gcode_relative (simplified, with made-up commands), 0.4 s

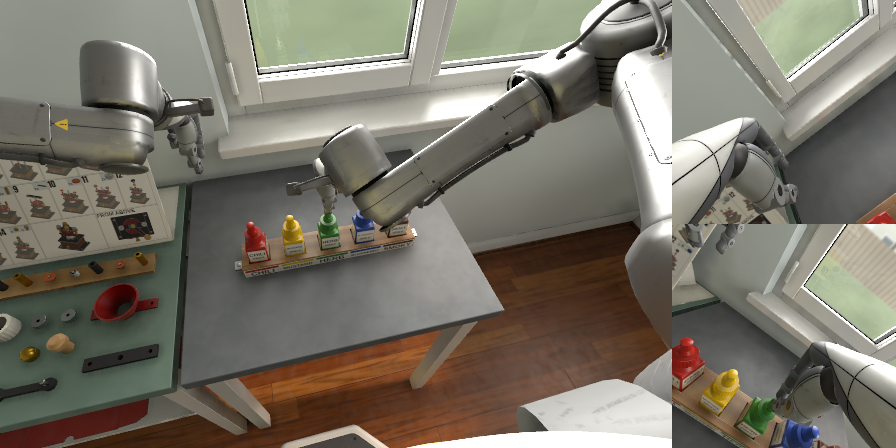R 573 -104 159, 0 0 -100, 100 0 0, 0, tips 17 42 135, 18 59 136, 6 47 80, -10 43 71. L 658 123 251, -1 -1 -100, -100 5 1, 13, tips 15 -30 134, 16 -71 135, 7 -47 80, -11 -43 71. Base. Head -13 51. Camera 130 -17 657, 61 -14 -78, -23 -97 0

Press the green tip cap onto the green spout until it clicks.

T1 G91 G1 X0.2 Y0.5 Z-3.2
T1 M100 (thumb) 1.6 16.2 -5.6
T1 M100 (index) 2.7 -17.9 -6.8
T1 M100 (middle) 0.0 0.0 -4.1
T1 M100 (ring) 0.0 0.0 -3.1
T2 G91 G1 X0.0 Y0.0 Z0.0 A0.0 B0.0 C0.0 S12.9
